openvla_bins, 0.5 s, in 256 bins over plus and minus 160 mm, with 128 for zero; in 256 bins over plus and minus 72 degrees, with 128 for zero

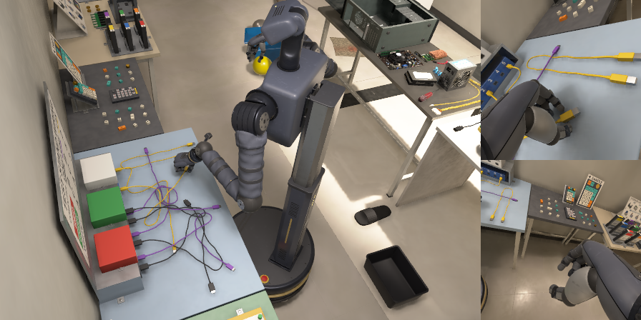R 70 -490 1981, -6 80 59, -100 -9 1, 16, tips 15 25 125, 15 69 126, 7 43 74, -10 40 66, -22 39 60. L -251 41 1852, -4 62 78, 95 26 -16, 13, tips 15 -27 125, 15 -67 126, 7 -43 74, -10 -40 66, -21 -40 59. Base. Camera 1423, 5 -67 -74

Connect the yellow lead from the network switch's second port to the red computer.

128 128 128 128 128 128 41 128 128 128 128 128 128 128 128 128 128 128 128 128 128 128 128 128 128 128 128 128 8 128 122 128 129 136 128 128 128 128 128 128 128 128 128 128 128 128 128
